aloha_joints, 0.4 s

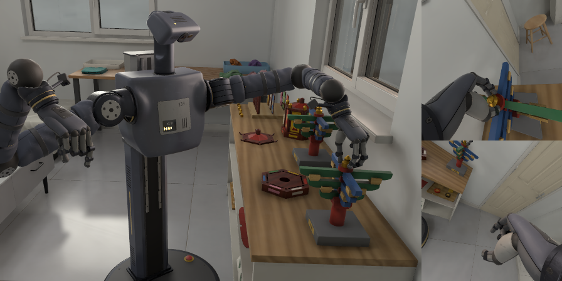R joints 9 70 44 121 103 -108 -4, 341 -401 332, 1 -1 -100, 82 57 0, 29, tips 15 16 125, 15 77 126, 7 43 74, -10 40 66, -22 39 59. L joints 115 63 -109 100 80 -61 38, 591 323 252, 0 0 -100, -100 6 0, 29, tips 15 -24 125, 24 -66 125, 7 -70 125, -11 -43 56, -22 -42 51. Torso joints 616. Base. Camera 1184 -625 694, -76 55 -35, 58 81 3
[2.010, 1.096, -1.894, 1.751, 1.394, -1.068, 0.664, 0.30, 0.015, -0.024, 0.125, 0.024, -0.066, 0.125, 0.007, -0.070, 0.125, -0.011, -0.043, 0.056, -0.022, -0.042, 0.051, 0.155, 1.225, 0.761, 2.107, 1.795, -1.883, -0.065, 0.30, 0.015, 0.016, 0.125, 0.015, 0.077, 0.126, 0.007, 0.043, 0.074, -0.010, 0.040, 0.066, -0.022, 0.039, 0.059, 0.616, 0.000, 0.000, 0.000]

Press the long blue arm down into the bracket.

[2.033, 0.983, -1.880, 1.764, 1.314, -1.193, 0.959, 0.41, 0.015, -0.019, 0.125, 0.023, -0.073, 0.125, 0.007, -0.074, 0.125, -0.010, -0.041, 0.064, -0.021, -0.040, 0.058, 0.156, 1.227, 0.759, 2.108, 1.796, -1.882, -0.063, 0.30, 0.015, 0.016, 0.125, 0.015, 0.077, 0.126, 0.007, 0.043, 0.074, -0.010, 0.040, 0.066, -0.021, 0.040, 0.059, 0.616, 0.000, 0.000, 0.000]
